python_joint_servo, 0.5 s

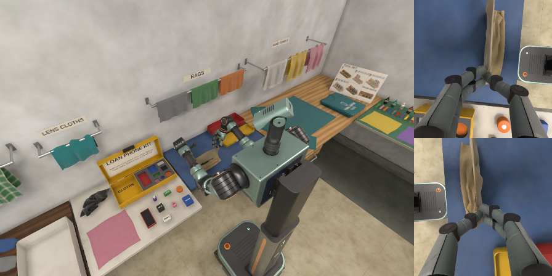R joints 31 -6 78 18 -103 8, 589 -106 916, 7 38 -92, 100 -2 7, 0, tips 0 -8 146, 12 2 147, -12 6 146. L joints 31 -7 80 17 -104 9, 587 102 921, 7 -38 -92, -100 -3 -7, 0, tips 0 10 145, 12 -3 147, -12 -2 145. Torso joints 763. Base. Camera -307 583 2072, 60 -41 -69, -59 -81 -3
right.servo_j([0.545, -0.104, 1.370, 0.306, -1.805, 0.143])
right.gripper.move(0.000)
right.move_thumb(0.000, -0.008, 0.146)
right.move_index(0.012, 0.002, 0.147)
right.move_middle(-0.012, 0.006, 0.146)
left.servo_j([0.543, -0.115, 1.388, 0.294, -1.819, 0.164])
left.gripper.move(0.000)
left.move_thumb(0.000, 0.010, 0.145)
left.move_index(0.012, -0.003, 0.147)
left.move_middle(-0.012, -0.002, 0.145)
torso.move(0.763)
base.move(0.000, 0.000, 0.000)

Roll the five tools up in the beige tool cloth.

right.servo_j([0.367, -0.131, 1.598, 0.259, -1.798, 0.141])
right.move_thumb(0.000, 0.009, 0.137)
right.move_index(0.012, -0.013, 0.140)
right.move_middle(-0.012, -0.005, 0.141)
left.servo_j([0.366, -0.143, 1.609, 0.248, -1.806, 0.150])
left.move_thumb(0.000, -0.006, 0.138)
left.move_index(0.012, 0.012, 0.140)
left.move_middle(-0.012, 0.007, 0.141)
